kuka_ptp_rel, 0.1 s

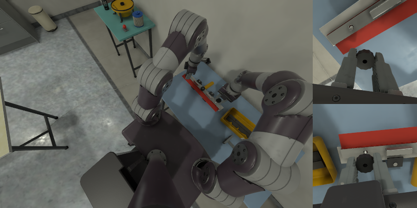R joints -21 31 20 86 0 44 -156, 469 -34 119, -1 0 -100, 7 100 0, 28. L joints 6 22 29 88 0 40 123, 468 231 118, 0 0 -100, -78 -63 0, 28. Torso joints 703. Base. Camera -17 42 734, 26 27 -93, 73 -69 0

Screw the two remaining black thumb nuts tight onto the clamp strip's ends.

R: PTP_REL {A1 0.03, A2 0.85, A3 0.18, A4 -0.50, A5 0.00, A6 -0.53, A7 -0.03}
R: GRIP(17.5)
L: PTP_REL {A1 -0.24, A2 2.52, A3 -1.36, A4 -3.07, A5 0.31, A6 2.04, A7 9.03}
L: GRIP(17.7)
